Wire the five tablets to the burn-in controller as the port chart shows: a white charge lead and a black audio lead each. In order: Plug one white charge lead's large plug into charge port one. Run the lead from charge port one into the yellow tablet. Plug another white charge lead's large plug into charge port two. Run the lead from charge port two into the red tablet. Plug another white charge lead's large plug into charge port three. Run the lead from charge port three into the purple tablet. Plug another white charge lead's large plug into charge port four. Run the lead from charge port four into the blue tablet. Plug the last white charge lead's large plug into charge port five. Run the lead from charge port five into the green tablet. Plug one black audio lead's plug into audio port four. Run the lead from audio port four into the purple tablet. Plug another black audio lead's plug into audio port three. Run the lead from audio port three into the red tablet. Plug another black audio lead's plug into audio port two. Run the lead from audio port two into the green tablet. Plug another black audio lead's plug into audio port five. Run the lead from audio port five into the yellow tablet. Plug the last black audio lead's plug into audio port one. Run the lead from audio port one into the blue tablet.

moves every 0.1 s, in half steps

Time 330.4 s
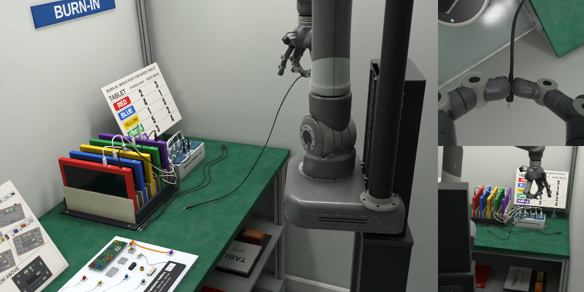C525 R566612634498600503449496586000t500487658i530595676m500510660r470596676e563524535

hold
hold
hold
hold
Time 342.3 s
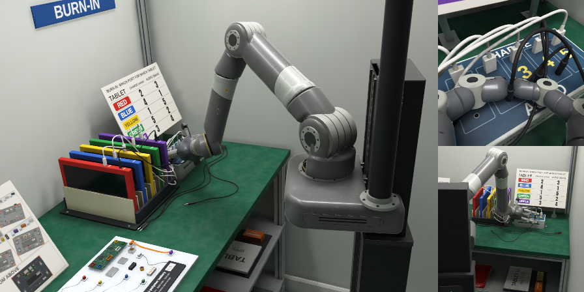C525 R446691663451542576584498555002t500485657i530607671m500510659r470613666e513571594

Ri500501499r500493505
Ri500502499r500494504
Rr500497502
R501502498
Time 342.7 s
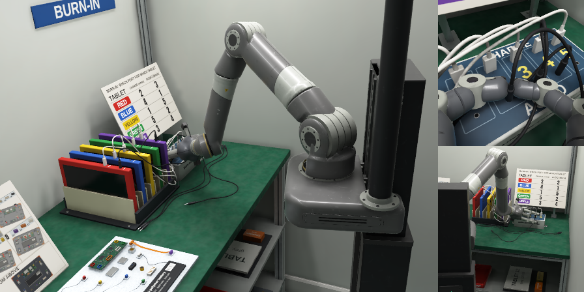C525 R446692663451542576584498555002t500485657i530606672m500510659r470607671e513571594

R501506498r500498501
R501510498
R503516499
R503518499r500498501
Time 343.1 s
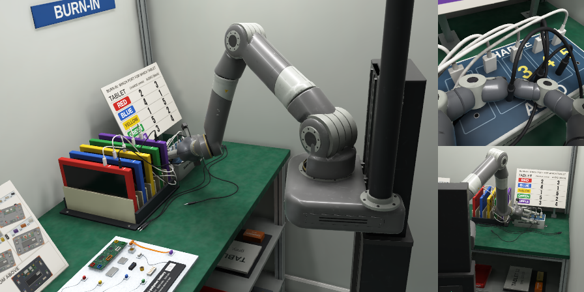C525 R446692663451542576584498555001t500486657i530607671m500510659r470605672e513571595

R503520499r500497501
R503522499
R503524497r500497502
R503516497r500495502
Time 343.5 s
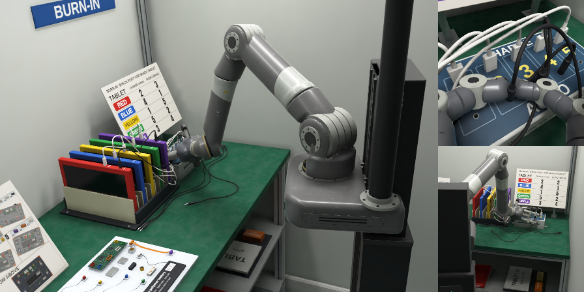C525 R446693664451542576584498555000t500487656i530607671m500510659r470602673e513572595

R506504496
R506500496r500498501
R506500496m500479487r500496501
hold
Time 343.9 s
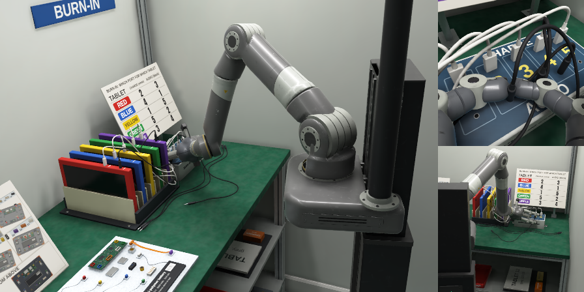C525 R446693664451542576584498555000t500487656i530607671m500510660r470596676e513572595

hold
hold
R500500500
hold
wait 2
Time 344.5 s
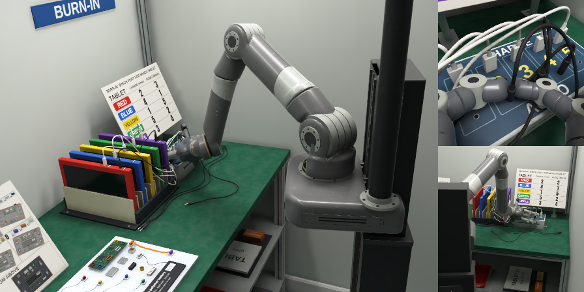C525 R446693664451542576584498555000t500487656i530607671m500510660r470595676e513572595

R500500500
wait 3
Rt500513493m500479486
R503500499t500511494i500503498m500482488r500502499
R506500496t500504498i500505496m500492494r500512495
Rt500497501i500511492m500503499r500524486
R506500496t500495501i500510492m500506500
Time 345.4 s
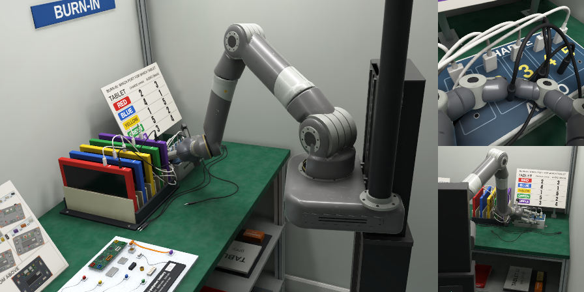C525 R446693663451542576584498555002t500486657i530609669m500511660r470606671e513572595

Rt500495501i500511492m500507500r500518487
Rt500496501i500506496m500506500r500511491
Rt500497501i500505496m500503501
Rt500499500i500505495m500500501
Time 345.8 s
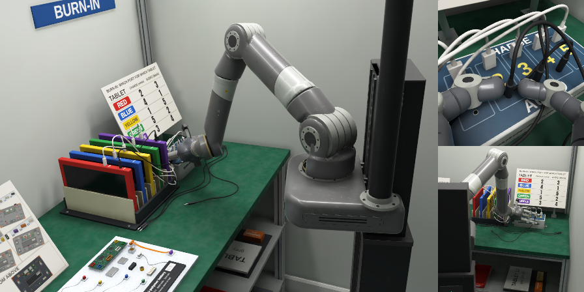C525 R446693663451542576584498555014t500481658i530618663m500518660r470624658e513572595

Ri500507494m500499500
R500498500t500501500
R501496498
R501494498
